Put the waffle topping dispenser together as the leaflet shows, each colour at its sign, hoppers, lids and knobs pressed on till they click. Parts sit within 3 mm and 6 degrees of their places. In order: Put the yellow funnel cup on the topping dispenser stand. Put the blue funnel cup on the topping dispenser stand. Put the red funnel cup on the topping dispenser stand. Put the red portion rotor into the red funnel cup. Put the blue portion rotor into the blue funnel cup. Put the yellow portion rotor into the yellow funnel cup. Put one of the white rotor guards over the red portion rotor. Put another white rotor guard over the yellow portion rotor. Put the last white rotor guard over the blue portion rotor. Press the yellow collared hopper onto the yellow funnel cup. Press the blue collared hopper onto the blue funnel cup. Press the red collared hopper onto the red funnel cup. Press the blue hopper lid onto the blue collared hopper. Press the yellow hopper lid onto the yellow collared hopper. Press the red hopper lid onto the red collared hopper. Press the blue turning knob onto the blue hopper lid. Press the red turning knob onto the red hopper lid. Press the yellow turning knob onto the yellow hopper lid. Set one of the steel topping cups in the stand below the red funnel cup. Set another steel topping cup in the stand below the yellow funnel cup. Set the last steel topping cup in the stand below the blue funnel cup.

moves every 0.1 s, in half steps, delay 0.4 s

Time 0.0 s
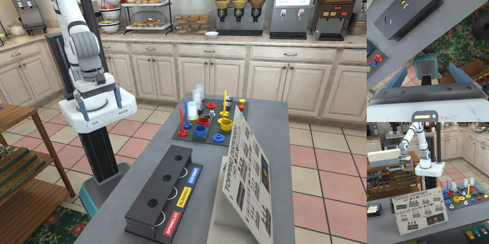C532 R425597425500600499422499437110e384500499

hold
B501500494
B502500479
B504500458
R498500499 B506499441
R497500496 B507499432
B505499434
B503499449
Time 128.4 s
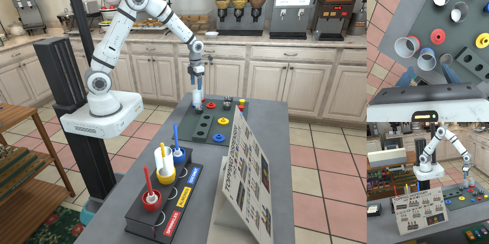C532 R512636559500600500541500409074e449517530

hold
R501514503
R503530504
R503544504
R501548503
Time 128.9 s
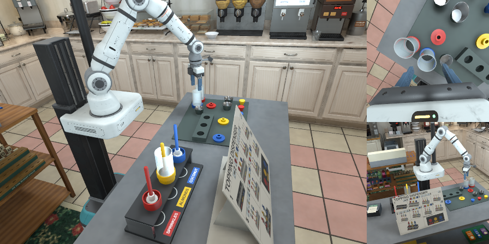C532 R512637559500600500541500409074e449517530

R500544500
R500532500
R500518500
hold
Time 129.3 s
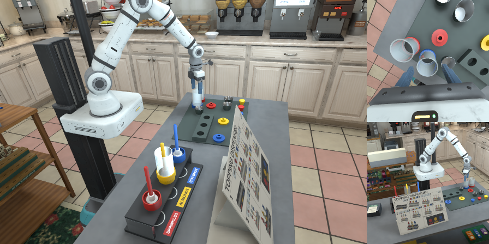C532 R512644559500600500541500409074e452519532

hold
hold
hold
R500498500500500500474
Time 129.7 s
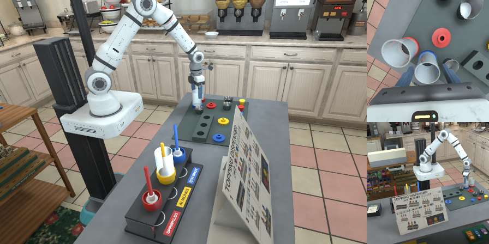C532 R513650559500600500541500409074e455523534

hold
R500500500
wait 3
R498486499
R499462497
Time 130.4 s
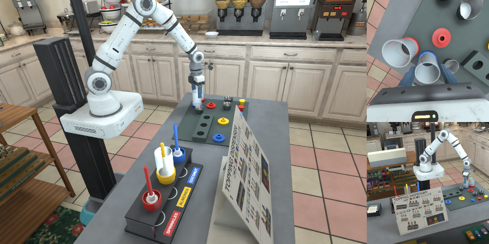C532 R513650560500600500541500409060e455523534

R498436487500502500500
R494418469500504500500
R489420444500508500500
R484436419500512500500
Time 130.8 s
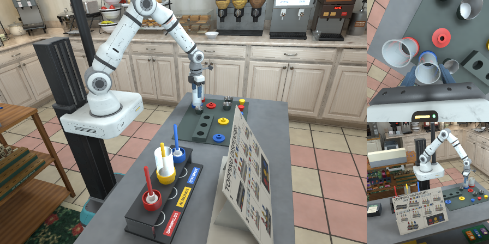C532 R512649559500600500541500409057e455522533

R481452404500512500500
R481458399499512502500
R480460398499514502500
R480462398499514502500
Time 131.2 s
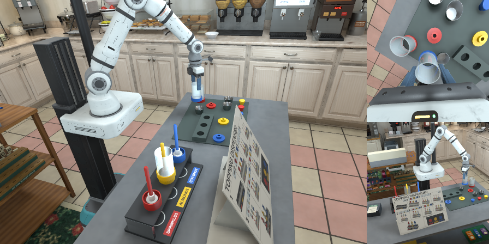C532 R511634553500600500538500407057e446514527

R480460398500514500500
R481460399498514499500
R481460399498514499500
R481462399499514502500
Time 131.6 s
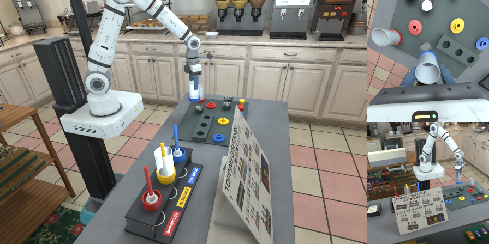C532 R507624532500600501529501404057e437507516

R482460397499514502500
R482460397498512499500
R481460397498512499500
R481460397497514501500
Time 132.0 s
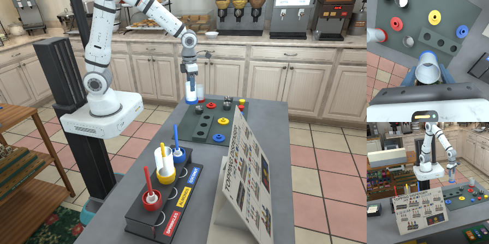C532 R503616510500600501519501402057e428503507

R482462397499514502500
R482462397500514500500
R482460397500514500500
R482460397497514501500
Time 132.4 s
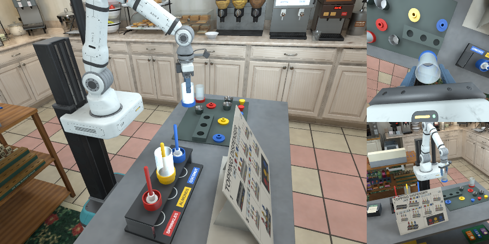C532 R499607488501600501509501400057e420501502

R482462397497514501500
R482462397498512499500
R481460397500512500500
R481460397499514502500
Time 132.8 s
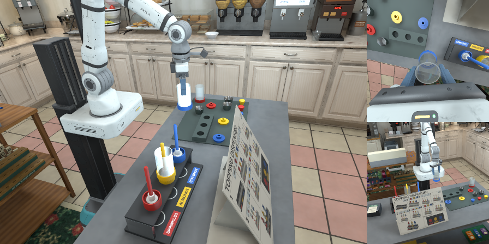C532 R494599466500600501498501400057e417500497

R482462397499514502500
R482466397498514499500
R485494415498512499500
R488542446
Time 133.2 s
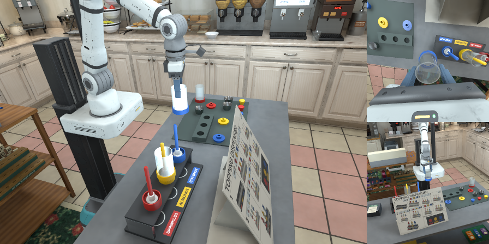C532 R490590444500600501489501401057e417501492

R495580475499502502500
R499592493
R500590500500502500500
R498586504
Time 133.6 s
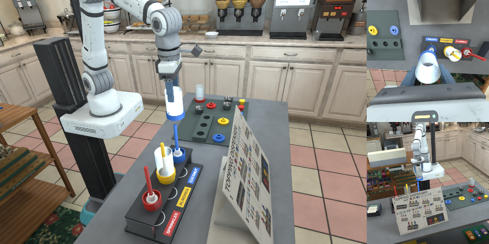C532 R486585424500600500479501402057e420503483

R498572504
R500550500
R500530500
R499518502
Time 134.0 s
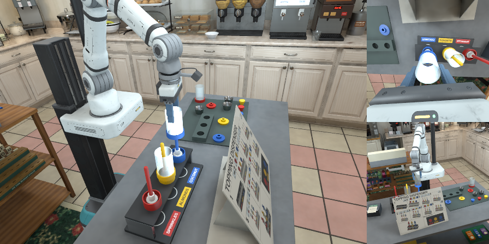C532 R486603420500600500477500403057e424506478

R499510502
hold
hold
hold
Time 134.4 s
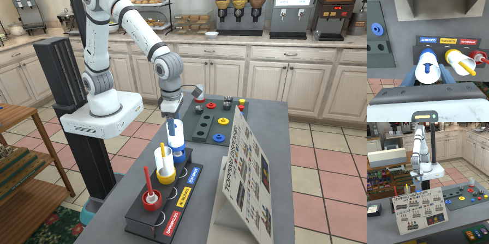C532 R486615420500600500477500403057e428509474

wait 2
R505504498500500504500
R511510497502500510500
R515518497503500511500
R511520497503500511500
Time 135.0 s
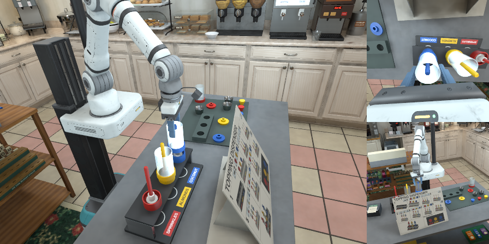C532 R486616420500600500477500403057e428509474

R505516498
R502512501
R499506502
R497504501
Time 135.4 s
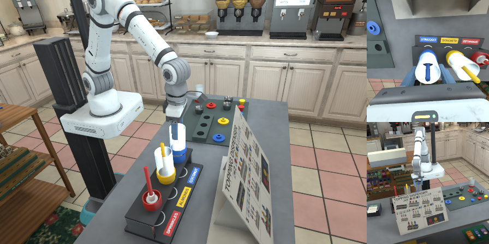C532 R488619420493600502477500403057e432511472

hold
R496502500
R495500502
R493500501
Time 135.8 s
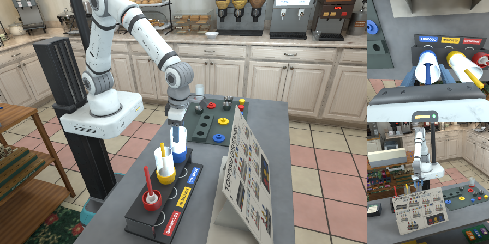C532 R489621420492600502477500403057e435513470

R495500502499500497500
R492502502498500495500
R492502502498500492500
R493504501498500492500
